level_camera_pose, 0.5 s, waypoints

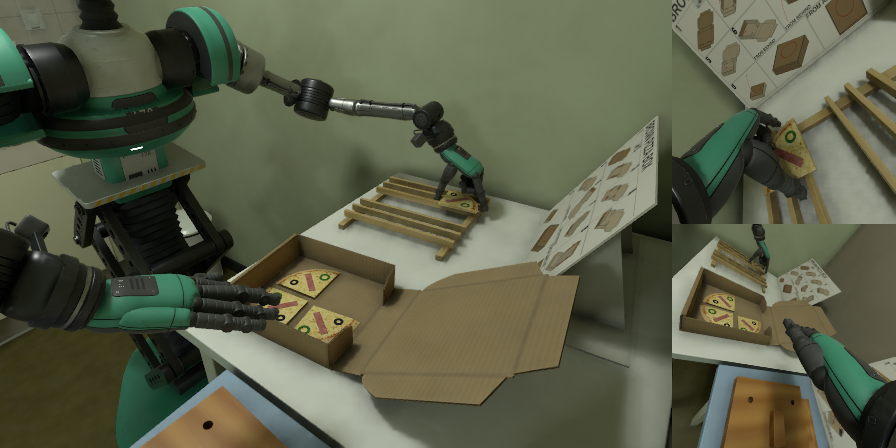R -180 363 352, 15 98 9, 87 -18 46, 28, tips 56 104 74, 26 140 101, 5 153 102, -17 143 101, -40 124 84. L 285 481 916, 0 100 0, -85 0 53, 72, tips 15 12 123, 15 -106 124, 6 -44 75, -10 -40 66, -21 -39 59. Base. Camera 1317, -2 50 86, 100 4 0
R455591338515598509587482546028t500500500i500500500m500500500r500500500l500500500 L571620479500600500415500553072t500500500i500500500m500500500r500500500l500500500 B500500500

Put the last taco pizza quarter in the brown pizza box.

Ri500503496m500501499r499503495l500501499 L571622479499600499415500552066t500491501i500504501
